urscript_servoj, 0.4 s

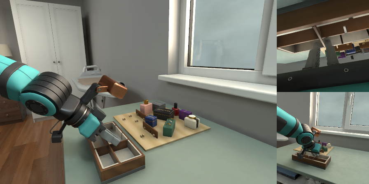R joints 7 -4 122 33 25 -45, 713 -28 53, 66 15 -74, -22 98 0, 15. Camera 685 -451 297, 24 94 -23, 97 -26 -3
servoj([0.1205, -0.0756, 2.1336, 0.5777, 0.4283, -0.7926])
rq_move(221)

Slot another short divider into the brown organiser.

servoj([-0.0091, -0.0847, 2.0564, 0.0974, 0.4161, -0.1333])
